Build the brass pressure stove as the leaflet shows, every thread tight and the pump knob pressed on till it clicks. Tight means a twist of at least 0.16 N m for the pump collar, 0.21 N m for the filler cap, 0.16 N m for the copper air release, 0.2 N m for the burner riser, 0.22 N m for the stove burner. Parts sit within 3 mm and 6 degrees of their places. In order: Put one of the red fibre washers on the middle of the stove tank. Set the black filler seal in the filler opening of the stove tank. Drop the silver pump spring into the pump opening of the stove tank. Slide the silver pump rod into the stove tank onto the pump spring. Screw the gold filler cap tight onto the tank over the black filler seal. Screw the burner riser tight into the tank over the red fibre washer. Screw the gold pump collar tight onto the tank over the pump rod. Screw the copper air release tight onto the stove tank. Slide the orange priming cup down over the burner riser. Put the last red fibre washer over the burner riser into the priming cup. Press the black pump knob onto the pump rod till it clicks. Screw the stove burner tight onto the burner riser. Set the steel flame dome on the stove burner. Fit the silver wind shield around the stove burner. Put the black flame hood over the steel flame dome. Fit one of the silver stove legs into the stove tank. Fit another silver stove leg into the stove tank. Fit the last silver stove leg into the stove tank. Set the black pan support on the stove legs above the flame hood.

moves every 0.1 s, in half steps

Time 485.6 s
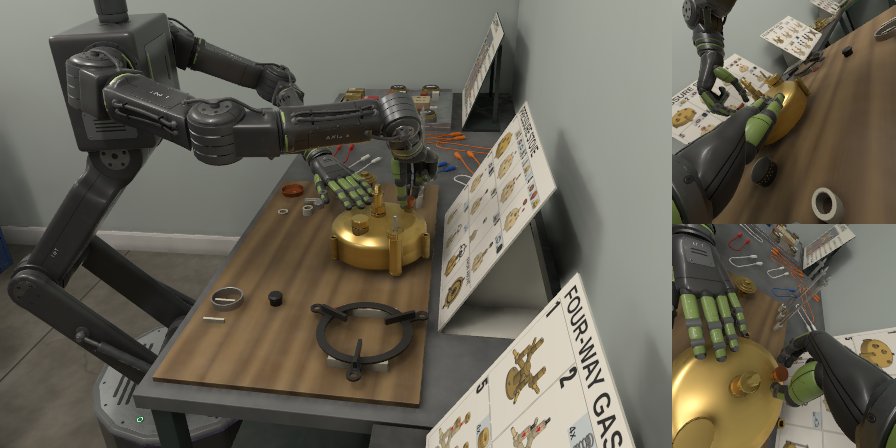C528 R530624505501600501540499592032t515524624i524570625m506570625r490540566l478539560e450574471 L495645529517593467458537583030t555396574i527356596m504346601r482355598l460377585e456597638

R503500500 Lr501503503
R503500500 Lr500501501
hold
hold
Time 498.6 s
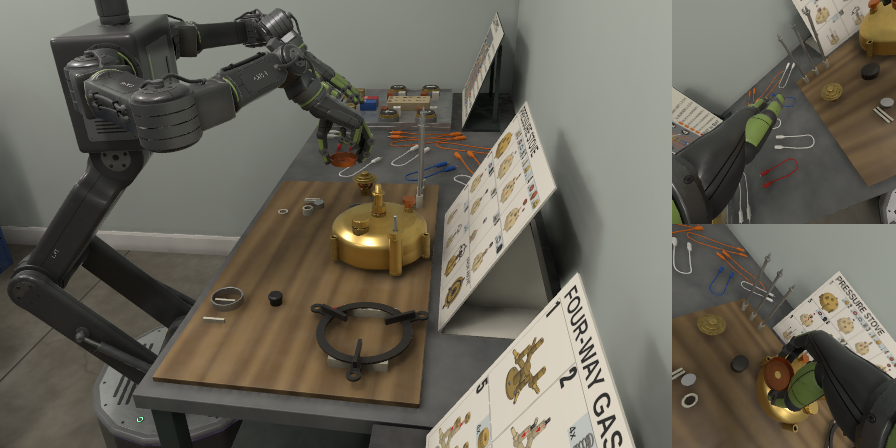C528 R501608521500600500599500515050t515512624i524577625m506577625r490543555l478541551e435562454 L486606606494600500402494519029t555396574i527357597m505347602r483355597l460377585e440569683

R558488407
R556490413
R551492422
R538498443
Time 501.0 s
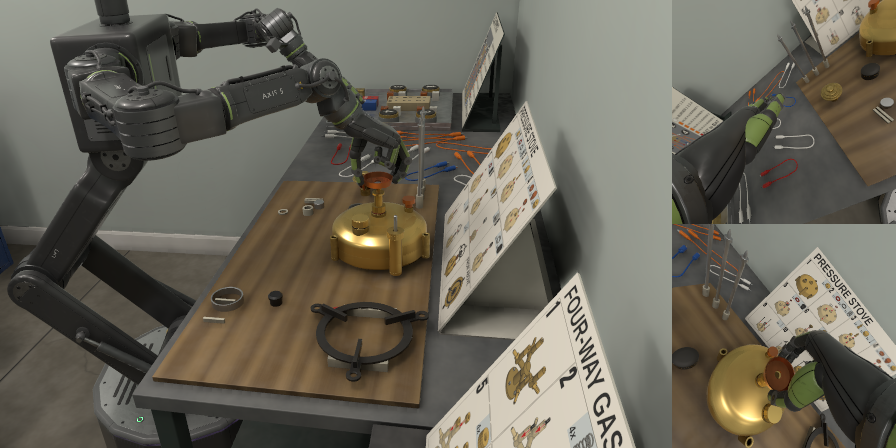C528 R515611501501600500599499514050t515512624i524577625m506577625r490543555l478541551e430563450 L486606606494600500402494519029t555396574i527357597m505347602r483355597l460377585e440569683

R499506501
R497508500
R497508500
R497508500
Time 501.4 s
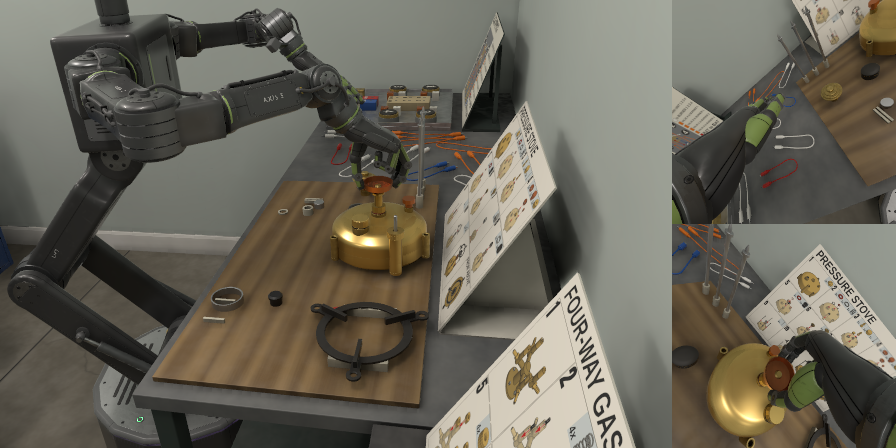C528 R515613501501600500599499515050t515512624i524577625m506577625r490543555l478541551e430564450 L486606606494600500402494519029t555396574i527357597m505347602r483355597l460377585e440569683

R499508501
R499508501i500491499m499492498
R499504501
R497500500
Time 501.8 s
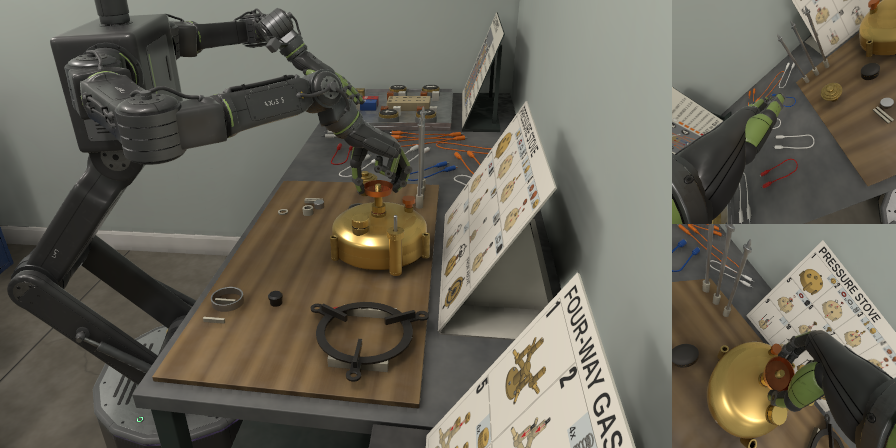C528 R515615501501600500599499514050t515512624i524577625m506577625r490543555l478541551e431565450 L486606606494600500402494519029t555396574i527357597m505347602r483355597l460377585e440569683

hold
hold
Rt501514499i499493500m500493499
Rt500505500i500497500m500497500
Rt500499500i500501500m500501500
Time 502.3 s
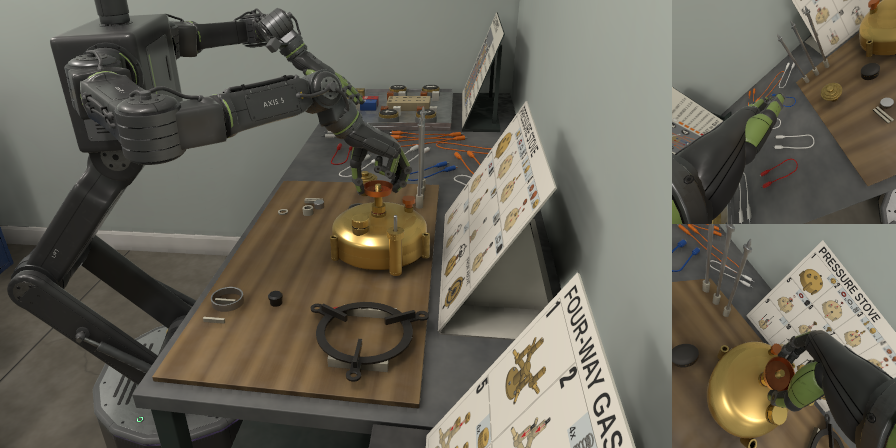C528 R515615500501600500599499514050t515512624i524577626m506577625r490543555l478541551e430565450 L486606606494600500402494519029t555396574i527357597m505347602r483355597l460377585e440569683

Rt500497500i500503500m500503500
Rt500495500i500505500m500505500
Rt500492500i500510500m500510500r500499502l500499501
Rt500495500r500498506l501498505
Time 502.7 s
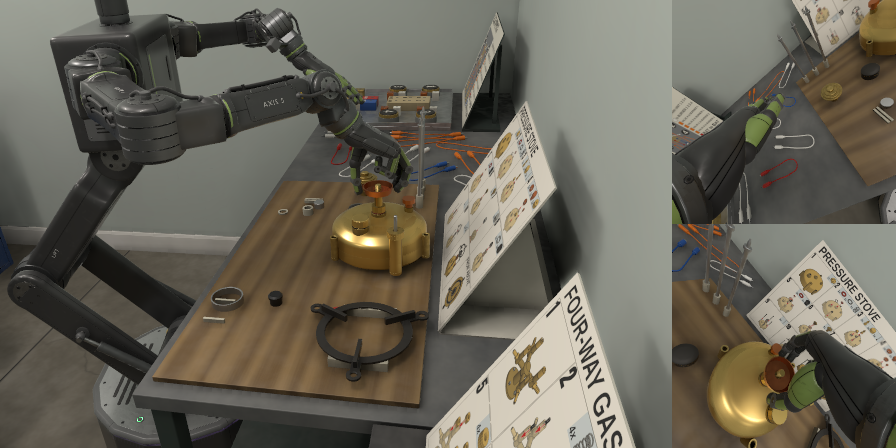C528 R515616500501600500599499514062t514506624i525584626m506583626r490543556l478541551e430565450 L486606606494600500402494519029t555396574i527357597m505347602r483355597l460377585e440569683

Rt501498500i499505500m501505500r500498504l500499504
R499496501t501501500r500499507l500500504
R499484501r500499505l500499504
R497468500r500499505l501499504
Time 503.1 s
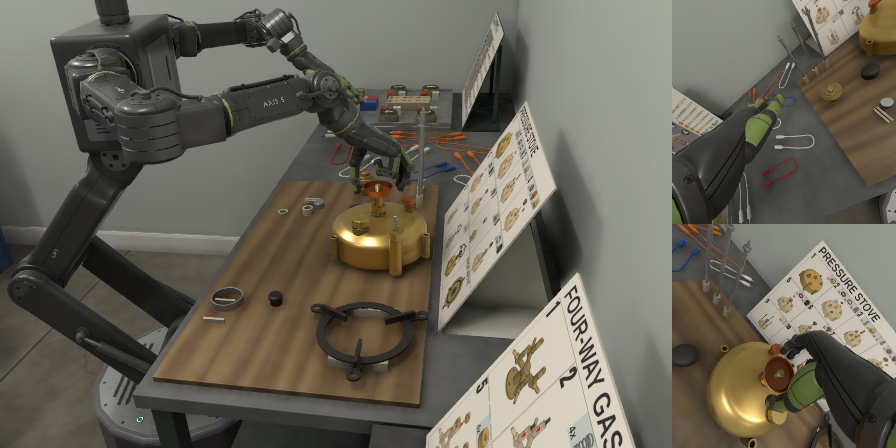C528 R515615500501600500599499514069t515505624i524589626m506588625r490541563l478540556e430565450 L486606606494600500402494519029t555396574i527357597m505347602r483355597l460377585e440569683

R489456485500496500500r500500502e488480492 Le500502500
R481452464500492500500r500500501
R469460438500488500500
R460476419500484500500
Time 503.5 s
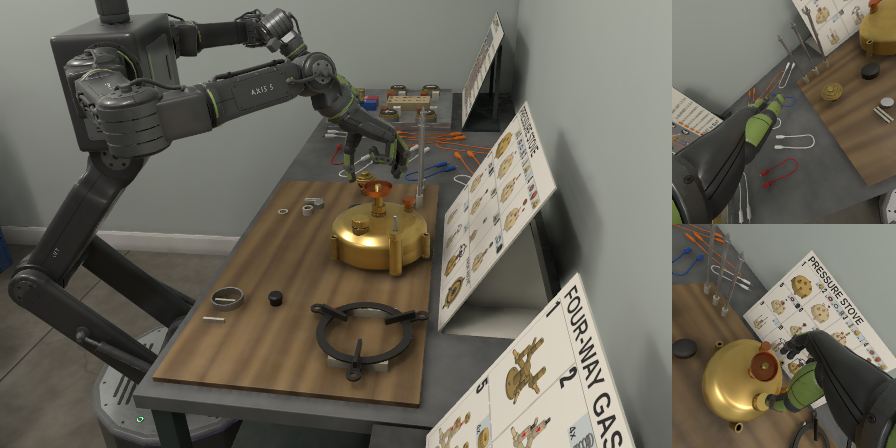C528 R512606493501600500598499520068t515505624i524589626m507588625r490540566l479539559e424562446 L486606606494600500402494519029t555396574i527357597m505347602r483355597l460377585e440569683

R458490409500482500500
R458502406500482500500
R459514407500482500500
R461526409499482501500
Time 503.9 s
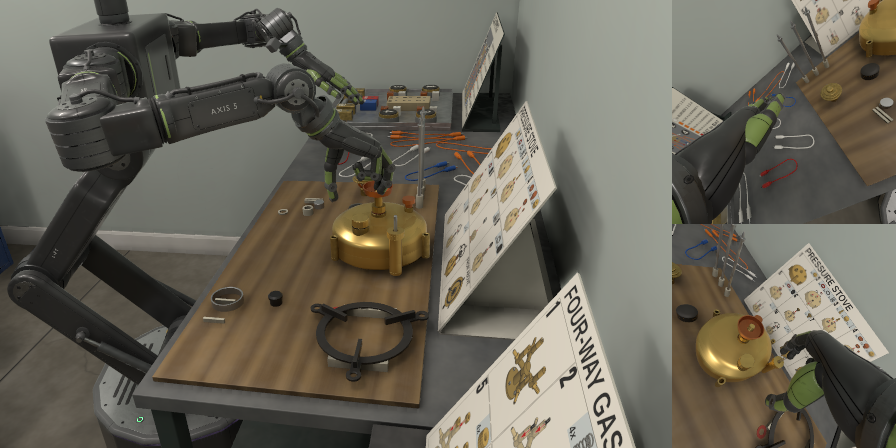C528 R503606473501600500595499533068t515505624i524589626m507588625r490540566l479539559e410563440 L486606606494600500402494519029t555396574i527357597m505347602r483355597l460377585e440569683

R462536413499482501500
R464548420500482500500
R466562430500484500500
R470574441500488500500
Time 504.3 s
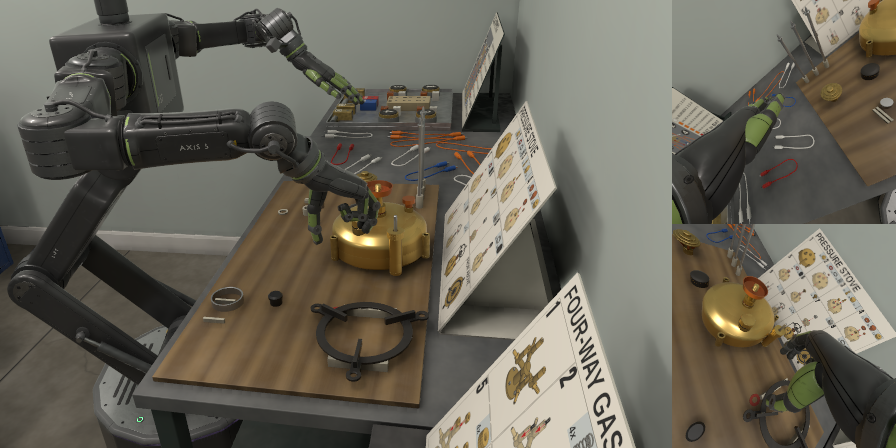C528 R496617455500600501590499544068t515505624i524589626m507588625r490540566l479539559e402564438 L486606606494600500402494519029t555396574i527357597m505347602r483355597l460377585e440569683

R478576459500492500500
R486572474499496499500
R492558488497498500500
R496540496
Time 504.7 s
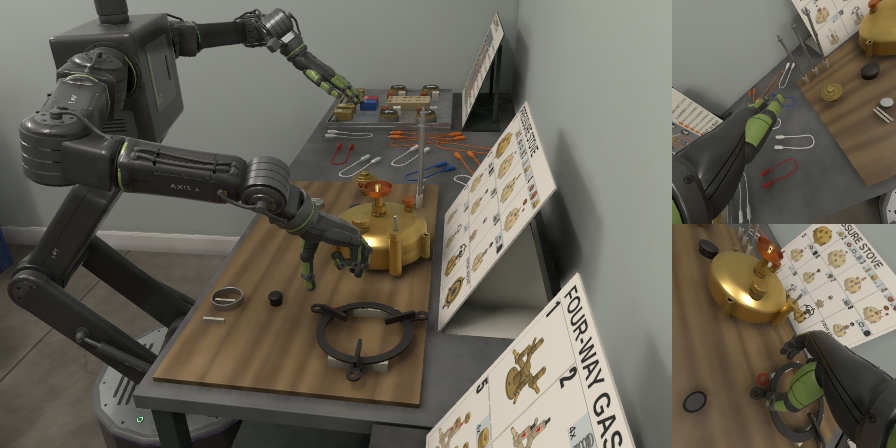C528 R493633448500600500588500548068t515505624i524589626m507588625r490540566l479539559e401567438 L486606606494600500402494519029t555396574i527357597m505347602r483355597l460377585e440569683

R499526501
R497518503
R497508503
hold
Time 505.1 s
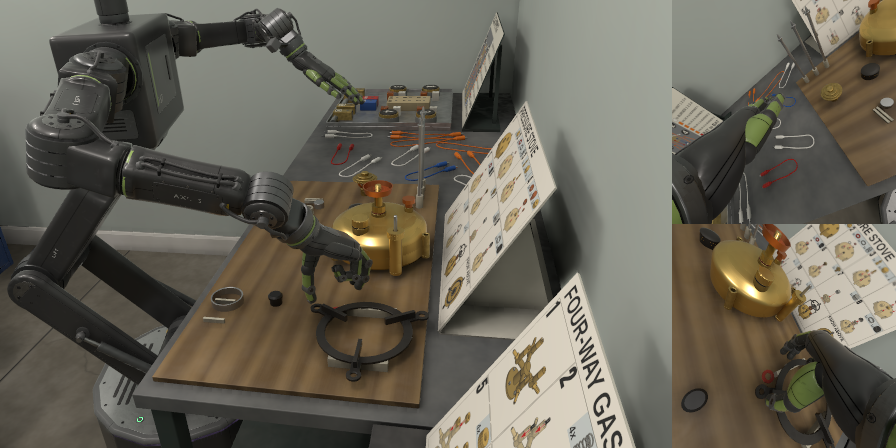C528 R493637448500600500588500548068t515505624i524589626m507588625r490540566l479539559e402568439 L486606606494600500402494519029t555396574i527357597m505347602r483355597l460377585e440569683

hold
Rt503502500i500502500
Rt528517500i501511498m500509501r500500502l500500501
Rt550542488i502534489m499531498r499507531l500498511
Rt550564470i502542481m499546491r494546554l494518538
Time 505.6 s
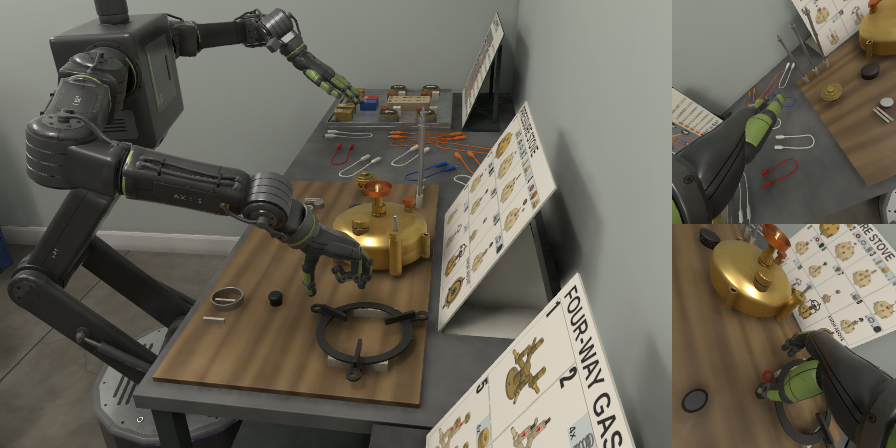C528 R493637448500600500588500548066t534514625i524597625m507594626r490540568l479539560e402568439 L486606606494600500402494519029t555396574i527357597m505347602r483355597l460377585e440569683

Rt521573456i502538476m498545482r494591535l485560540
Rt491558461m498529483r494591500l480580513
Rt483533477i501509491m499513490r496556478l486562487
Rt491511492i499498502m500507493r500512492l496520489
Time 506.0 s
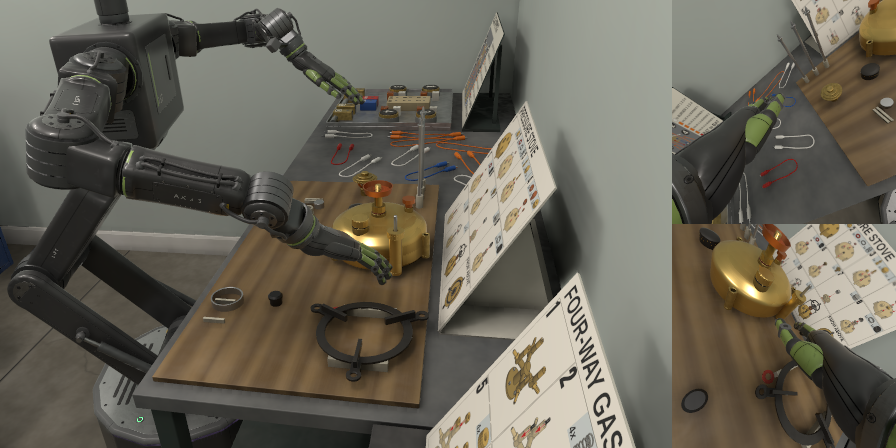C528 R493637448500600500588500548031t562599577i527641599m504648608r483637605l460614594e402568439 L486606606494600500402494519029t555396574i527357597m505347602r483355597l460377585e440569683

Rt497497503i494479518m499486510r500495504l499503497
Rt494481512i490447528m499436518r502457518l501485509
Rt484467513i492423521m501402489r505416498l510445508
Rt472457503i497434507m503419459r506416461l517426481
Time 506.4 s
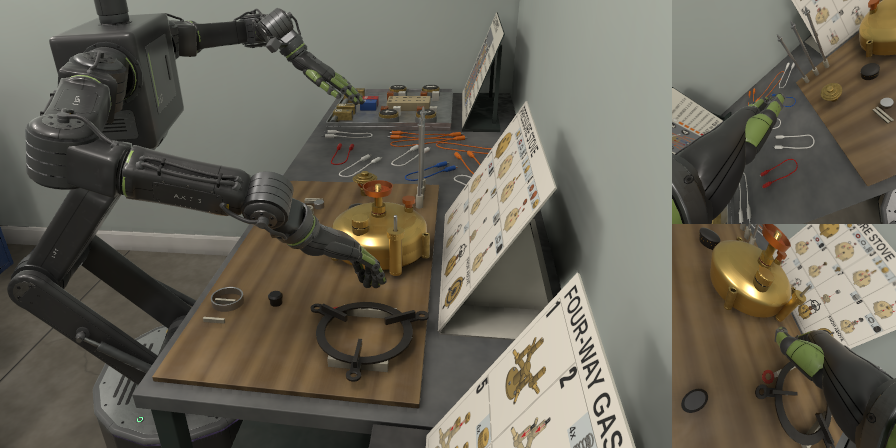C528 R493637448500600500588500548000t552583587i517589628m503581622r486589620l463594602e402568439 L486606606494600500402494519029t555396574i527357597m505347602r483355597l460377585e440569683

Rt470462493i500463498m503463456r504451448l514444459
Rt481477494i500486498l510480466
Rt490489496m500498493
Ri500498500m500500495r500500496l501500495
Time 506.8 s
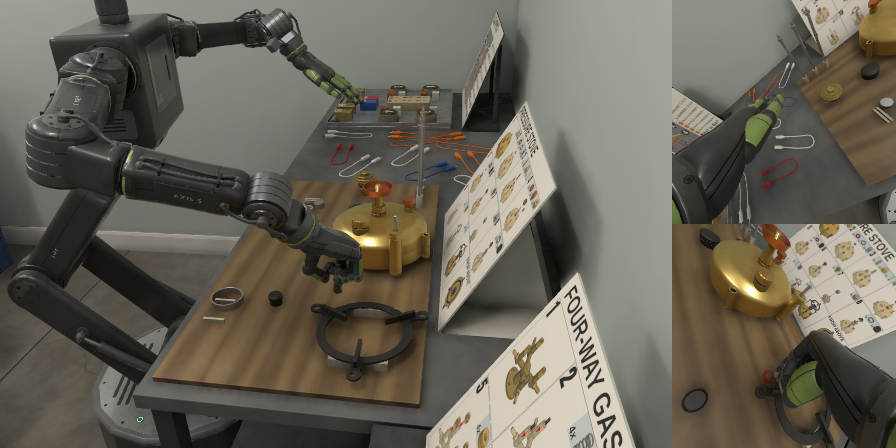C528 R493637448500600500588500548000t524547582i516552626m506544578r490540568l478539564e402568439 L486606606494600500402494519029t555396574i527357597m505347602r483355597l460377585e440569683

R496502502i501496499l500500496
R494510500t498498499
R493516502
R496518502
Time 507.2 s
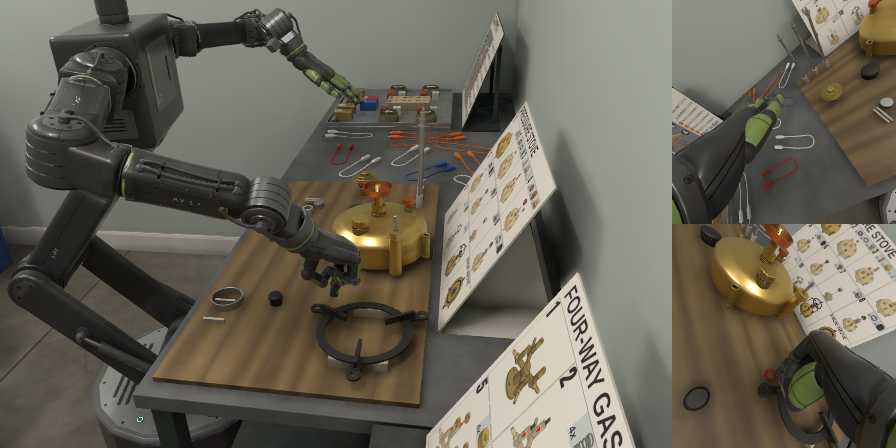C528 R492640448500600500588500548000t521544580i517549625m506544575r490540566l478539560e402568439 L486606606494600500402494519029t555396574i527357597m505347602r483355597l460377585e440569683

R499518501
R499518501
R499514501
hold
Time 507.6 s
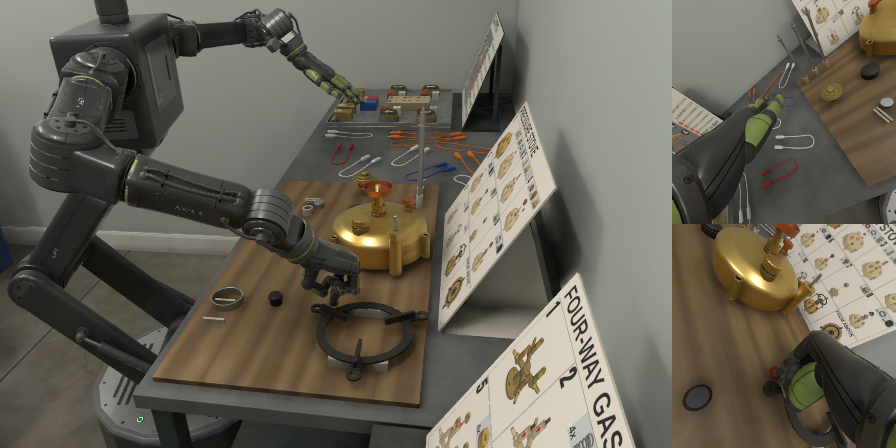C528 R492644448500600500588500548000t521544580i517548625m506544575r490540566l478539560e403569439 L486606606494600500402494519029t555396574i527357597m505347602r483355597l460377585e440569683

hold
hold
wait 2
R497500503
R497504503
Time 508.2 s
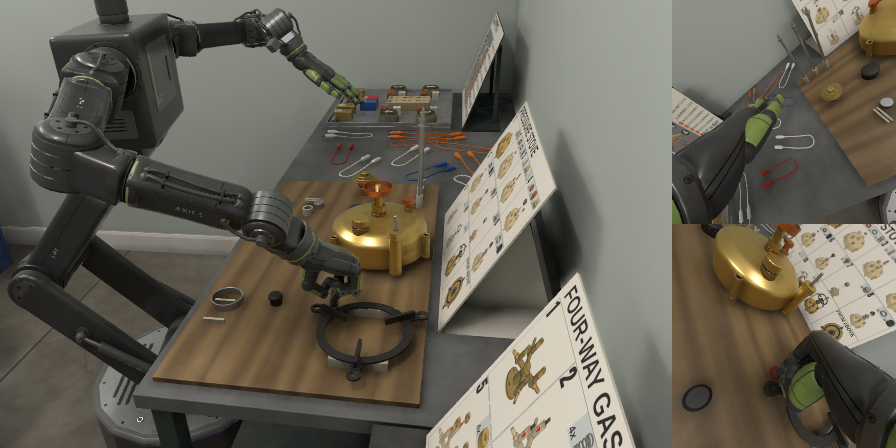C528 R492645448500600500588500548000t521544580i517548625m506544575r490540566l478538560e403569439 L486606606494600500402494519029t555396574i527357597m505347602r483355597l460377585e440569683

R499506501
R499506501
R499506501
R499506501
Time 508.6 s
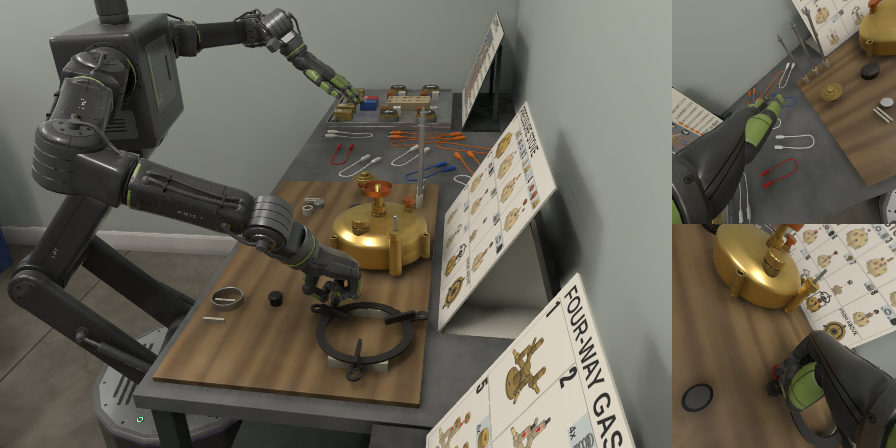C528 R492647448500600500588500548000t521544580i517548625m506544575r490540566l478539560e404570439 L486606606494600500402494519029t555396574i527357597m505347602r483355597l460377585e440569683

R499504501e508494500
R499504501e507496501
R497496500e496508502
Re494508500
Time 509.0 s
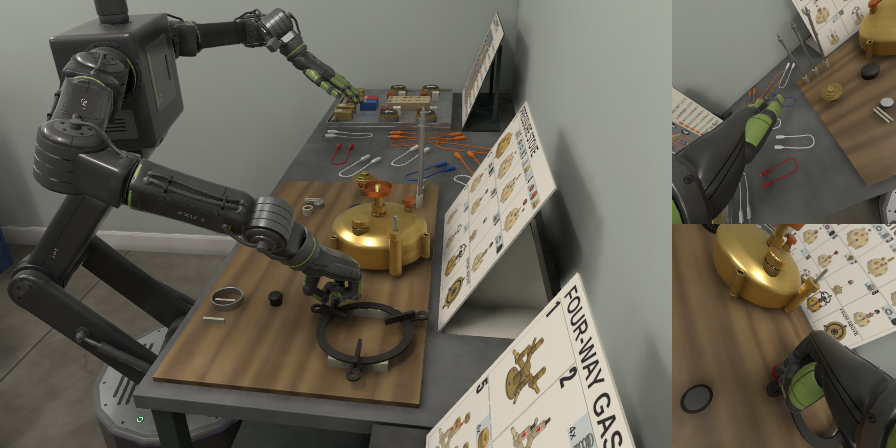C528 R492647448500600500588500548000t521544580i518548625m506544575r490540566l478539560e404570439 L486606606494600500402494519029t555396574i527357597m505347602r483355597l460377585e440569683

R497498500
hold
hold
hold
R496498504
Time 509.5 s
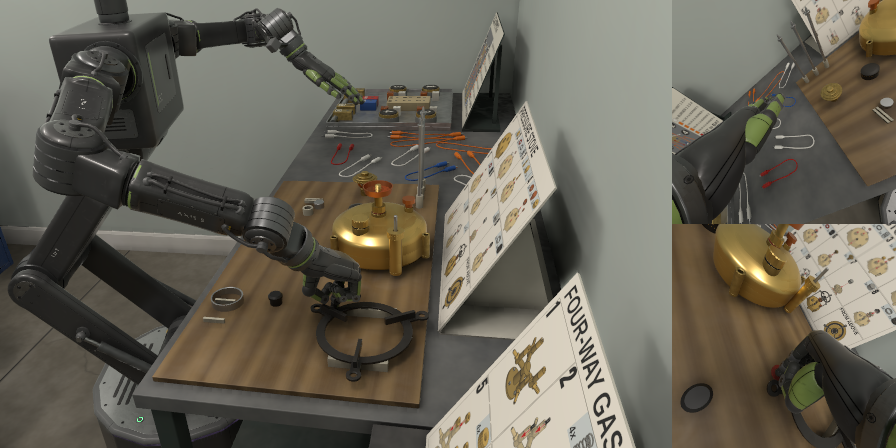C528 R492647448500600500588500548000t521544580i518548625m506544575r490540566l478539560e404570439 L486606606494600500402494519029t555396574i527357597m505347602r483355597l460377585e440569683

R495498509i499500500
R492498512
R492500515
R493500517
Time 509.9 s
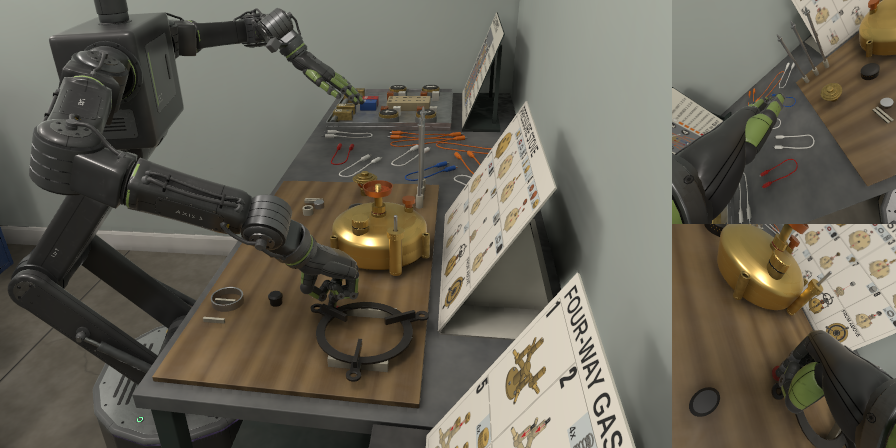C528 R491647450500600500588500548000t521544580i517547624m506544575r490540566l478539560e403570439 L486606606494600500402494519029t555396574i527357597m505347602r483355597l460377585e440569683

R493500517
R492502515
R492502515
R493502517i499501500
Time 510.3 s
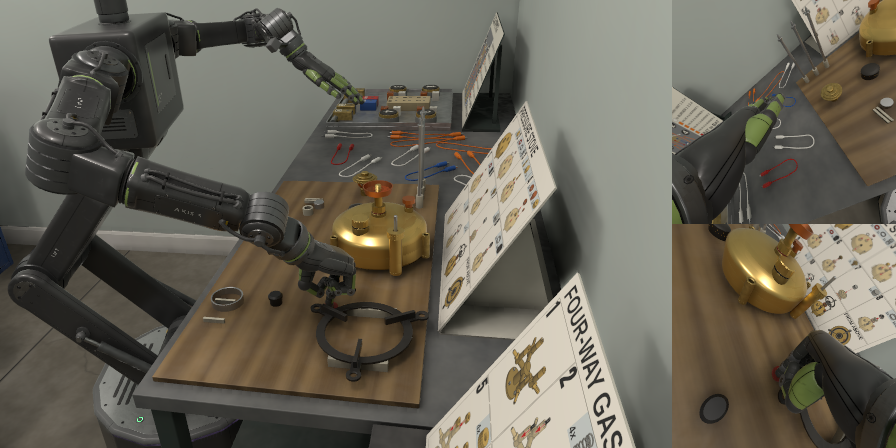C528 R490647453501600500588500548000t521544580i517547624m506544575r490540566l478539560e402569439 L486606606494600500402494519029t555396574i527357597m505347602r483355597l460377585e440569683

R493502517
R493500517i499502501
R493500517
R492500515
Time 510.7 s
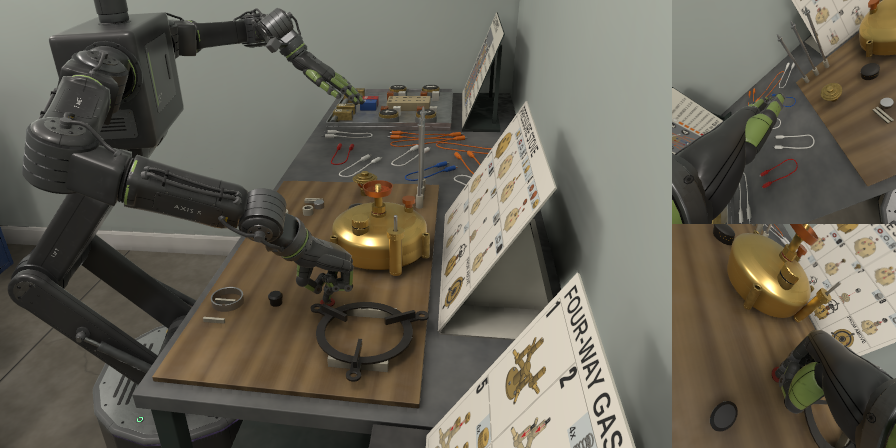C528 R489647456501600500588500548000t521544580i517546624m506544575r490540566l478539560e401569439 L486606606494600500402494519029t555396574i527357597m505347602r483355597l460377585e440569683

Ri499504501
R496502504i499503501
Ri499501500
hold
R499494501
R497484503i499503501
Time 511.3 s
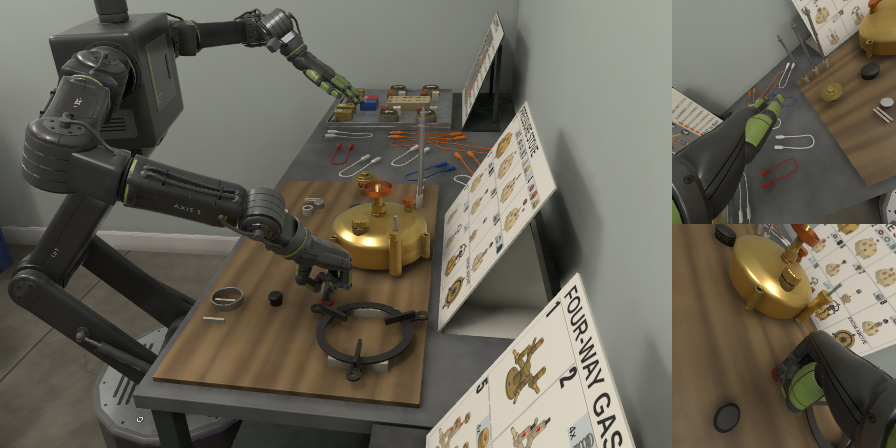C528 R489647456500600500588500548000t521544580i517547624m506544575r490540566l478539560e401569438 L486606606494600500402494519029t555396574i527357597m505347602r483355597l460377585e440569683

R499474501i500500501
R501470499i500498500
R503474497i500499500
R501484499
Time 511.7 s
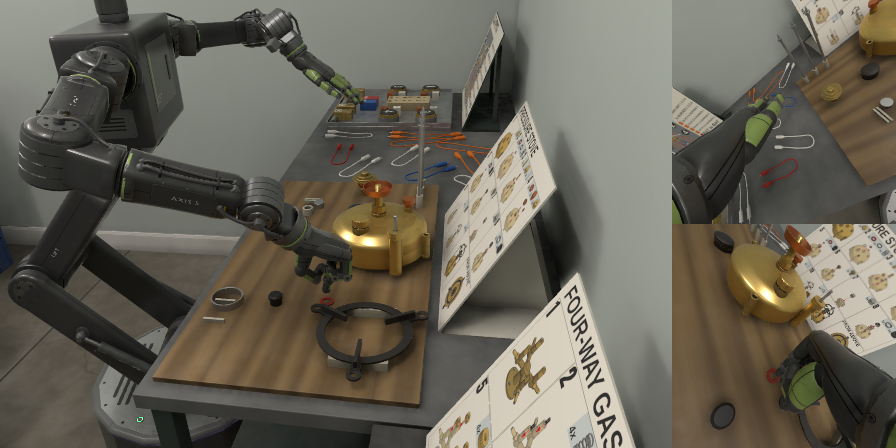C528 R489643456500600500588500548000t521544580i517547624m506544575r490540566l478539560e400568438 L486606606494600500402494519029t555396574i527357597m505347602r483355597l460377585e440569683

hold
hold
hold
Rt500501505i499506502
Rt499495524i498523504
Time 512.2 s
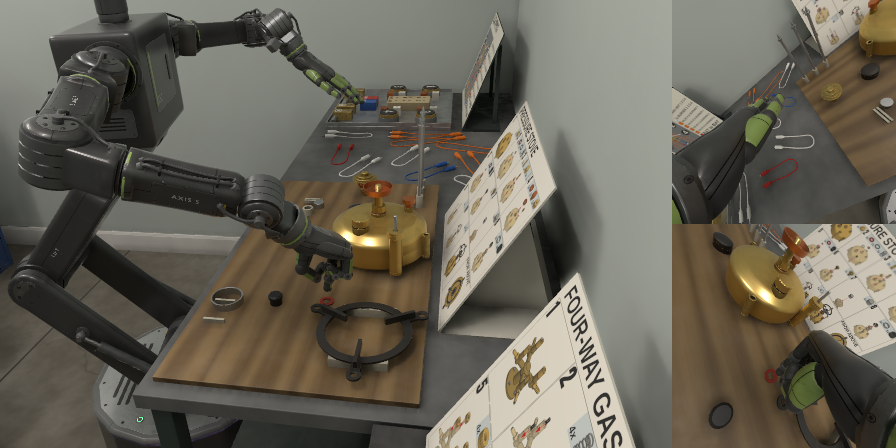C528 R489642456500600500588500548000t521544581i517549625m506544575r490540566l478539560e400568438 L486606606494600500402494519029t555396574i527357597m505347602r483355597l460377585e440569683

Rt497473541i498541503
Rt495449536i499549498l501500500
Rt496453518i500537495
Rt498470501
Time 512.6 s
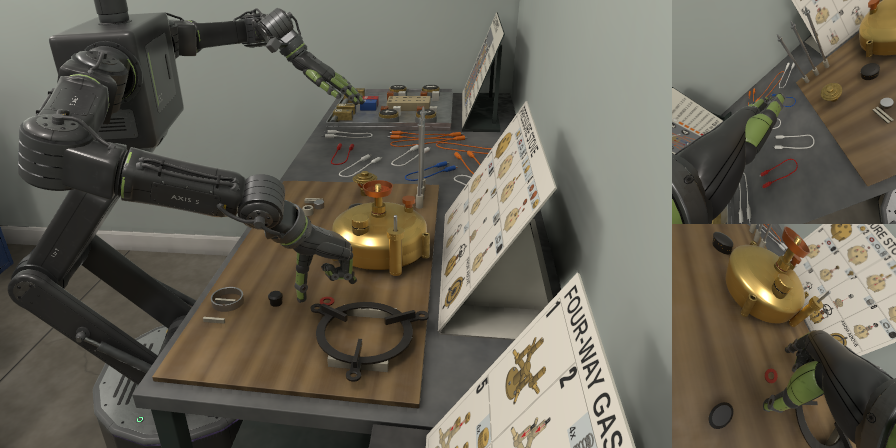C528 R489642456500600500588500548063t515495625i515600625m506544575r490540566l478538560e400568438 L486606606494600500402494519029t555396574i527357597m505347602r483355597l460377585e440569683

Rt499488498i500507498
hold
hold
Rt500508501i500495501
